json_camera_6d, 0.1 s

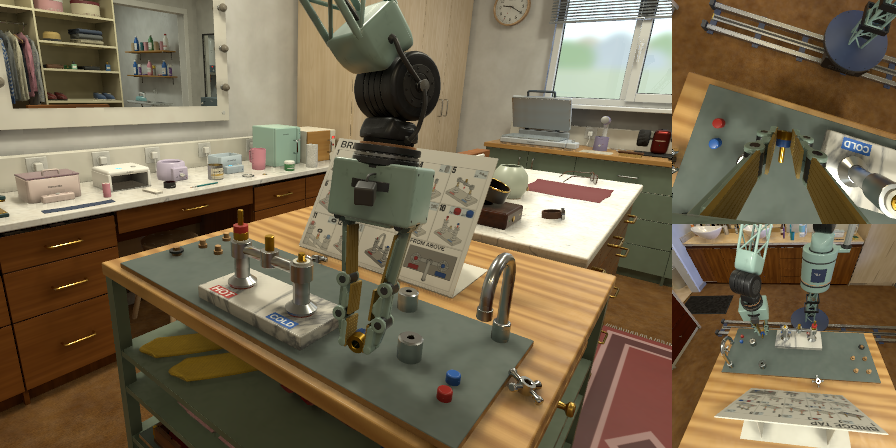R 35 153 629, -13 98 15, -86 -19 47, 25. Camera 1257, 4 -95 -30
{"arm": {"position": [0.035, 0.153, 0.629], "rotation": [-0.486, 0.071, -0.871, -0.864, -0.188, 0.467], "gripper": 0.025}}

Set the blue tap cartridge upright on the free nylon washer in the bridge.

{"arm": {"position": [0.026, 0.125, 0.630], "rotation": [-0.443, 0.246, -0.862, -0.890, -0.235, 0.391], "gripper": 0.015}}
